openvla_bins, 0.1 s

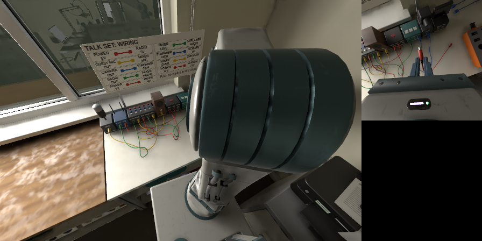R 129 -167 607, -7 20 98, 99 -11 9, 10. Base. Camera 639, 0 -66 -75

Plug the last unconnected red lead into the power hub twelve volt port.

118 134 145 126 124 123 1 128 128 128
